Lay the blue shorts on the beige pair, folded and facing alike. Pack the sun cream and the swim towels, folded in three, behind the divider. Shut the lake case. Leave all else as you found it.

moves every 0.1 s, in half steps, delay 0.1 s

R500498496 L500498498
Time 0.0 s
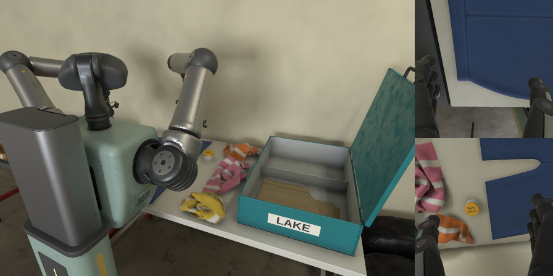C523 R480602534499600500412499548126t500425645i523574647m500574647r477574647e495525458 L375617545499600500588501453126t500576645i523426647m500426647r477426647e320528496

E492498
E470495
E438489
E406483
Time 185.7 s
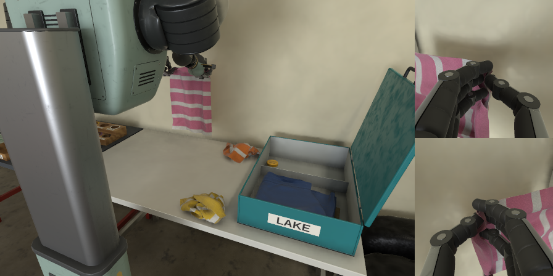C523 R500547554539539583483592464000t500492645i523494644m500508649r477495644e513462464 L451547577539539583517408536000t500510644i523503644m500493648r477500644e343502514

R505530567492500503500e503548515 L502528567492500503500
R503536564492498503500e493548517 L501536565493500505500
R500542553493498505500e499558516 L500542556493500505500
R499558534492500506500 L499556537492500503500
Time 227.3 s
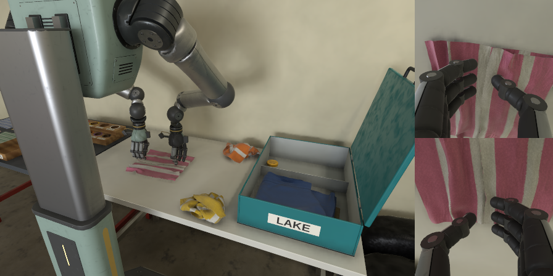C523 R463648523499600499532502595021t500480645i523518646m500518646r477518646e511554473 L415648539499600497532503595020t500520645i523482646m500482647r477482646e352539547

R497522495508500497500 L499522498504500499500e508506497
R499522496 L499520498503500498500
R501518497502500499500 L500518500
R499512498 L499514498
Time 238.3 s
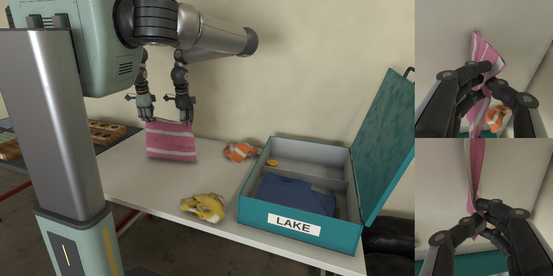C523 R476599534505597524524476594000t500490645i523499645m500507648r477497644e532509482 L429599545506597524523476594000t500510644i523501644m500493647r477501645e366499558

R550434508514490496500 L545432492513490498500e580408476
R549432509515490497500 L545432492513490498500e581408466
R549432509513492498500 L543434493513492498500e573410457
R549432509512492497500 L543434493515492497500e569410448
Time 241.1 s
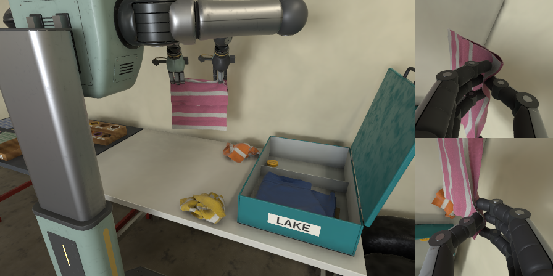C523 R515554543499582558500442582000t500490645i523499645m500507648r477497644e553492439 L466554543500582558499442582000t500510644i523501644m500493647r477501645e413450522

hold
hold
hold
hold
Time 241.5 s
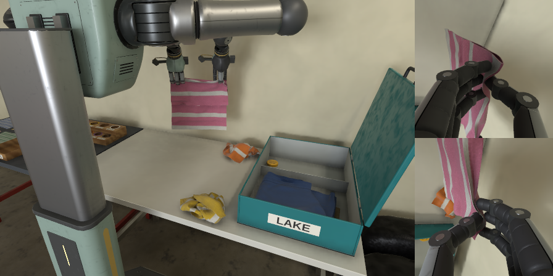C523 R515554543499582557500443582000t500490645i523499645m500507648r477497644e553492439 L466554543500582558499442582000t500510644i523501644m500493647r477501645e413450522

hold
hold
hold
hold
hold
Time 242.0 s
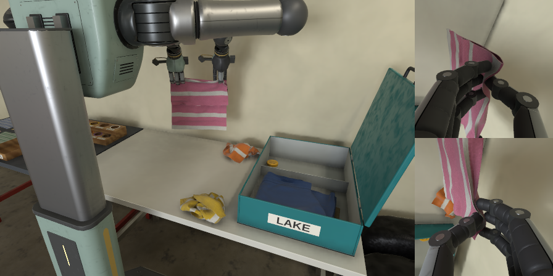C523 R515554543499582557500443582000t500490645i523499645m500507648r477497644e553492439 L466554543500582558499442582000t500510644i523501644m500493647r477501645e413450522

B502496496
B505488490
B509478482
B512470475
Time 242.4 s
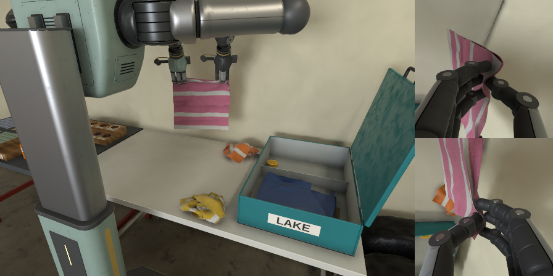C523 R519553541501582557501443582000t500490645i523499645m500507648r477497644e555492437 L470554542502582557501443582000t500510644i523501644m500493647r477501645e417450522

B514462468
B517455463
B519450458
B520445454
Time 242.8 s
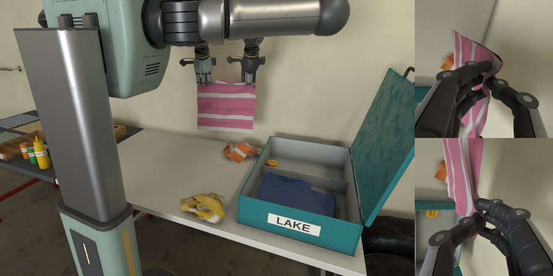C523 R550554528507582557510443581000t500490645i523499645m500507648r477497644e572492422 L501554533507582557510443581000t500510644i523501644m500493647r477501645e442450520

B520444452
B521444452
B521443452
B520446455
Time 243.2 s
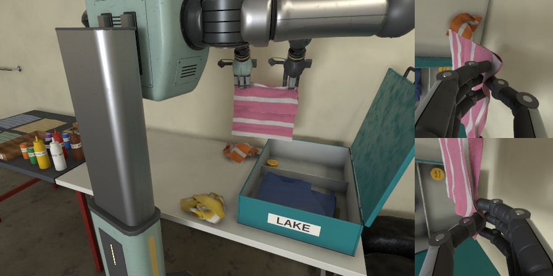C523 R589554503515582556522443579000t500490645i523499645m500507648r477497644e595492396 L542554516515582555522443579000t500510644i523501644m500492647r477501645e481450512

B519449458
B517455462
B514462468
B512470474
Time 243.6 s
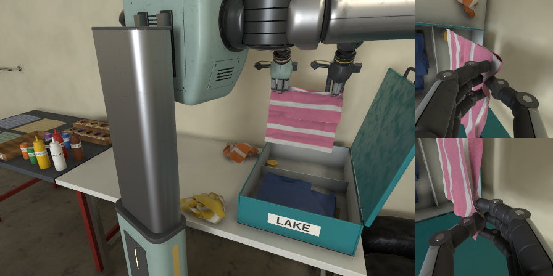C523 R620554478521582553532443575000t500490645i523499645m500507648r477497644e613492370 L575554496522582553531443576000t500510644i523501644m500492647r477501645e514450500

B509478481
B505487489
hold
hold
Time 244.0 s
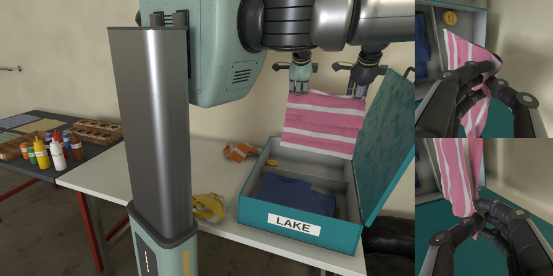C523 R630554467524582552535442574000t500490645i523499645m500507648r477497644e620492358 L586554487524582552535442574000t500510644i523501644m500492647r477501645e529450493

L493498503 B500500500
hold
hold
hold
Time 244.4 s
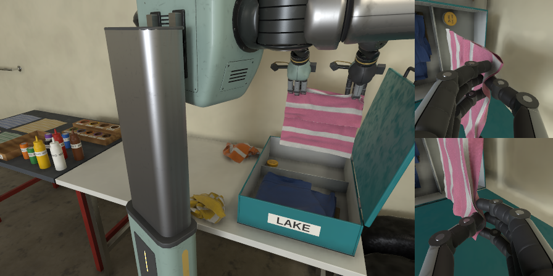C523 R629554468524582552535443574000t500490645i523499645m500507648r477497644e620492357 L585554488525582552535443574000t500510644i523501644m500492647r477501645e529450492

R498498499
hold
hold
hold
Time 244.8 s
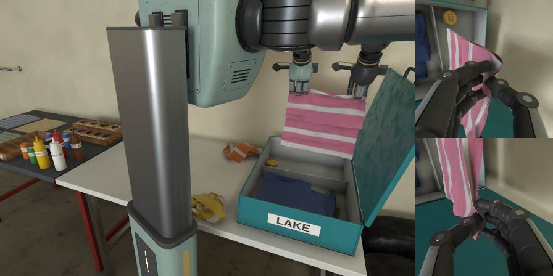C523 R630554467524582552535443574000t500490645i523499645m500507648r477497644e620492357 L586554488525582552535443574000t500510644i523501644m500492647r477501645e530450492

L496498500
hold
hold
hold
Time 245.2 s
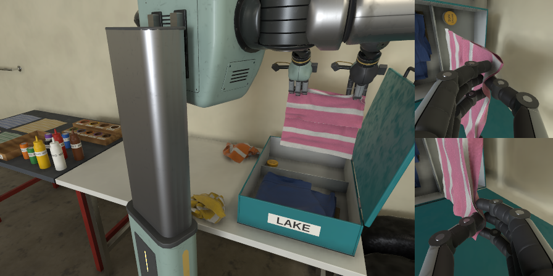C523 R630554467524582552535443574000t500490645i523499645m500507648r477497644e620492357 L586554488525582552535443574000t500510644i523501644m500492647r477501645e530450492

hold
hold
hold
hold
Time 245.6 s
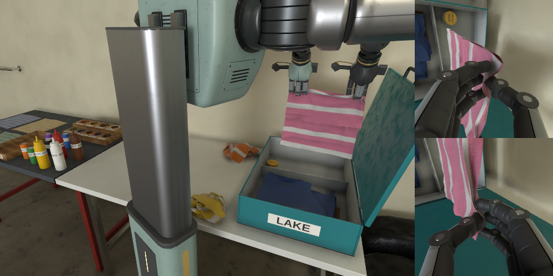C523 R630554467524582552535443574000t500490645i523499645m500507648r477497644e620492357 L586554488525582552535443574000t500510644i523501644m500492647r477501645e530450492

hold
hold
hold
hold
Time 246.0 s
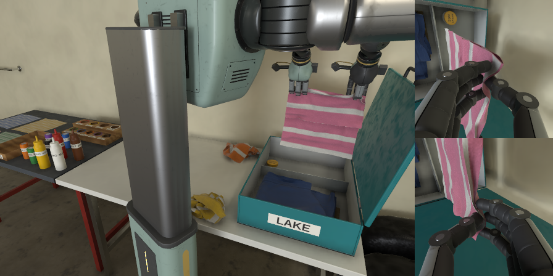C523 R630554467524582552535443574000t500490645i523499645m500507648r477497644e620492357 L586554488525582552535443574000t500510644i523501644m500492647r477501645e530450492

hold
hold
hold
hold
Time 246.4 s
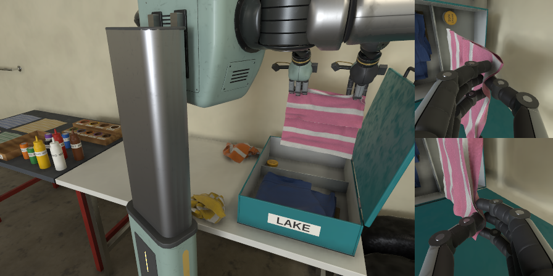C523 R630554467524582552535443574000t500490645i523499645m500507648r477497644e620492357 L586554488525582552535443574000t500510644i523501644m500492647r477501645e530450492

hold
hold
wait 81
R498512503498500499500 L496512502497500501500
R499526506496500500500 L499526506
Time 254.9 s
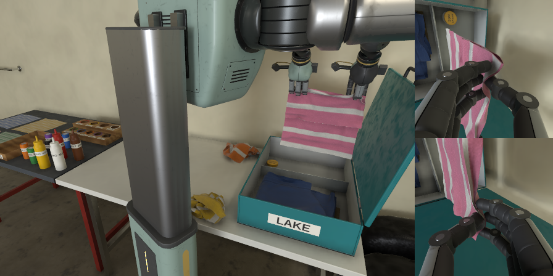C523 R630554467524582552535443574000t500490645i523499645m500507648r477497644e620492357 L586554488525582552535443574000t500510644i523501644m500492647r477501645e530450492

R501538510495500501500 L500538512496500502500
R503548511493500500500 L500548512493500503500
R502552513491498499500 L500552512492500502500
R502554513491498499500 L501554514492500502500
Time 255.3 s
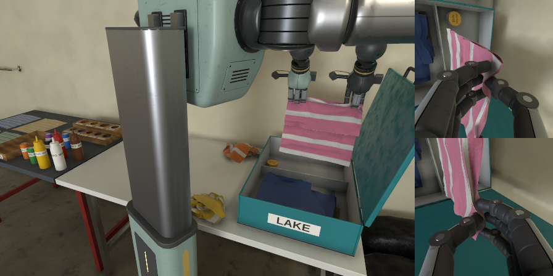C523 R631564469524585548535447577000t500490645i523499645m500507648r477497644e621495361 L587564490523584549536446576000t500510644i523501644m500492647r477501645e532455495

R502552513493500500500 L501554514493498503500
R500554512493500500500 L500554512493498503500e511548523
R503554511491500499500e505514538 L502552513492500502500e509554531
R503552514491500499500 L502552515492500502500e505552534
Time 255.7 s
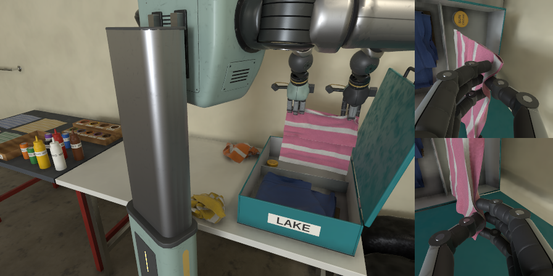C523 R632577472523588542535452580000t500490645i523499645m500507648r477497644e622499368 L588576492520588544537452579000t500510644i523501644m500492647r477501645e534464499

R504546516493500500500 L502548515493500503500e505556531
R502542513493500500500 L502544515495500501500e501552529
R502534508494500499500 L503536511495500501500e499538521
R500524507497500498500 L500526507e499526513
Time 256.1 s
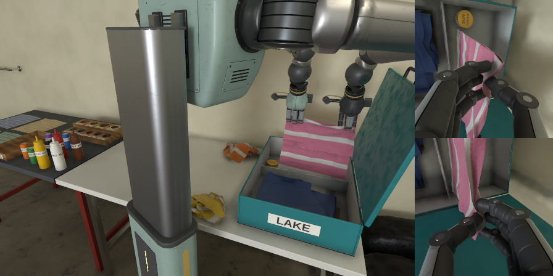C523 R633587475523590537535457583000t500490645i523499645m500507648r477497644e623502376 L589587496518590540538456582000t500510644i523501644m500492647r477501645e535475506

R498512503 L498512503498500499500
R497502501498500499500
hold
hold
